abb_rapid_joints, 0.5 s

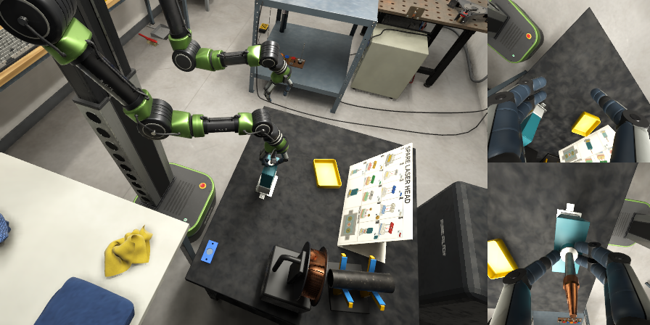R joints -24 19 73 -8 -54 -167, 601 -6 186, -3 -1 -100, -97 -23 3, 20, tips 0 -20 144, 12 17 146, -12 16 146. L joints 7 3 104 -23 -74 -145, 527 317 253, 0 0 -100, 74 67 0, 67, tips 0 43 145, 12 -42 146, -12 -42 146. Torso joints 844. Base. Camera 660 -607 1054, -16 54 -83, 94 33 4
T_ROB_R: MoveAbsJ [-23.7,18.7,72.7,-8.2,-53.9,-167.2], vmax, fine, tool0;
T_ROB_R: g_MoveTo 20.1;
T_ROB_R: Set_thumb [0.0,-20.4,143.9];
T_ROB_R: Set_index [11.5,17.2,145.8];
T_ROB_R: Set_middle [-11.5,16.3,145.6];
T_ROB_L: MoveAbsJ [6.9,2.8,104.3,-22.8,-74.0,-144.9], vmax, fine, tool0;
T_ROB_L: g_MoveTo 67.0;
T_ROB_L: Set_thumb [0.0,42.5,145.2];
T_ROB_L: Set_index [11.5,-41.6,146.5];
T_ROB_L: Set_middle [-11.5,-41.6,146.5];
Set_torso [843.7];
Set_base [0.0,0.0,0.0];

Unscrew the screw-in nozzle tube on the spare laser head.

T_ROB_R: MoveAbsJ [-27.4,22.4,67.7,-31.4,-67.7,-122.3], vmax, fine, tool0;
T_ROB_R: g_MoveTo 25.1;
T_ROB_R: Set_thumb [0.0,-22.5,144.0];
T_ROB_R: Set_index [11.5,20.3,145.8];
T_ROB_R: Set_middle [-11.5,19.3,145.6];
T_ROB_L: MoveAbsJ [6.9,2.8,104.3,-22.8,-73.9,-144.9], vmax, fine, tool0;
T_ROB_L: g_MoveTo 67.6;
T_ROB_L: Set_thumb [0.0,42.8,145.3];
T_ROB_L: Set_index [11.5,-41.9,146.5];
T_ROB_L: Set_middle [-11.5,-41.9,146.5];
Set_base [0.3,0.0,0.0];
